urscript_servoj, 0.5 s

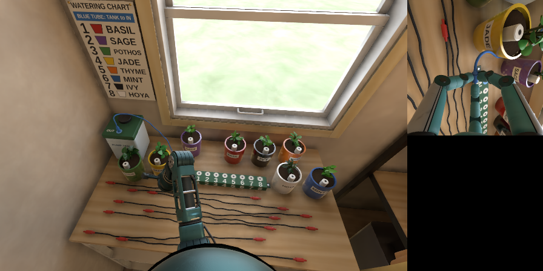R joints -18 16 96 28 -109 51, 503 181 99, 49 11 -87, 77 -53 36, 13, tips 0 -12 150, 11 6 151, -17 10 149. Torso joints 705. Base. Head 6 48. Camera 108 9 838, 66 7 -75, 11 -99 0
servoj([-0.3119, 0.2786, 1.6679, 0.4842, -1.8939, 0.8838])
rq_move(233)
set_thumb([0.000, -0.012, 0.150])
set_index([0.011, 0.006, 0.151])
set_middle([-0.017, 0.010, 0.149])
set_torso([0.705])
set_base([0.000, 0.000, 0.0000])
set_head([0.1126, 0.8452])

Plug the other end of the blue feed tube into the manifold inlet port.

servoj([-0.3254, 0.2140, 1.7352, 0.3256, -1.8835, 0.2602])
rq_move(255)
set_thumb([0.000, 0.001, 0.143])
set_index([-0.007, -0.004, 0.139])
